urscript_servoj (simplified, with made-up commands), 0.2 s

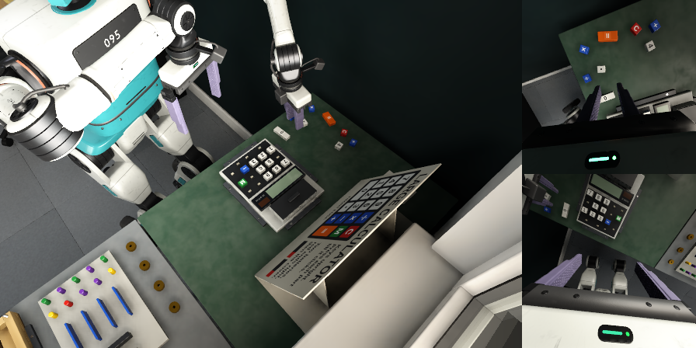R joints 110 13 -86 97 -69 96 -93, 373 8 255, 0 0 -100, 0 -100 0, 128. L joints 100 37 -113 89 -89 77 114, 525 240 68, 6 12 -99, 89 -46 0, 38. Torso joints 294. Base. Camera 830 -403 905, -30 43 -85, 85 52 -3
right: servoj([1.9270, 0.2182, -1.4966, 1.7013, -1.2043, 1.6689, -1.6267])
right: rq_move(0)
left: servoj([1.7446, 0.6510, -1.9649, 1.5594, -1.5554, 1.3390, 1.9839])
left: rq_move(179)
set_torso([0.294])
set_base([0.000, 0.000, 0.0000])

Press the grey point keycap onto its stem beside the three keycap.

right: servoj([1.9282, 0.2189, -1.4957, 1.7008, -1.2029, 1.6707, -1.6272])
left: servoj([1.7529, 0.7097, -2.0132, 1.5695, -1.6158, 1.3028, 1.8865])
set_torso([0.292])
set_base([0.000, 0.000, 0.0004])
